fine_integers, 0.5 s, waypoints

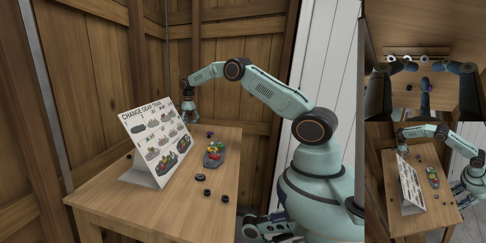R 542 -302 71, 0 0 -100, -37 -93 0, 31, tips 0 -24 133, 21 11 133, -20 12 133. Base. Camera 215 718 404, 33 -90 -29, -94 -34 -2
54224,-30192,7058,-30841,5972,22,3111,0,-2383,13275,2051,1149,13298,-2017,1172,13269,0,0,0

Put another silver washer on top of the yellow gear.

53833,-30337,1305,-30845,5962,15,3128,0,-2439,13276,2077,1147,13290,-2023,1184,13264,-10,14,0
